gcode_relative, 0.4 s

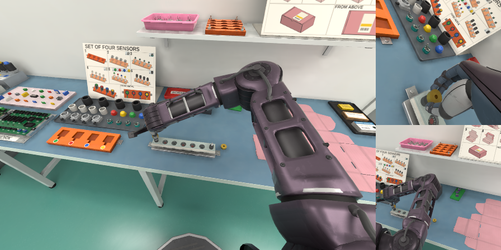R 524 36 70, 0 0 -100, 99 16 0, 19, tips 13 22 105, 20 53 106, 6 55 105, -8 34 55, -18 33 50. Base. Head -12 46. Camera 130 -18 520, 68 -14 -72, -21 -98 0

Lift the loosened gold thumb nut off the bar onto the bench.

G91 G1 X3.1 Y1.4 Z18.1 A0.0 B0.0 C0.0 S3.6
M100 (thumb) 0.0 1.2 -0.2
M100 (middle) -0.1 -1.1 -0.7
M100 (ring) 0.1 0.0 -2.5
M100 (little) 1.4 0.1 -2.9
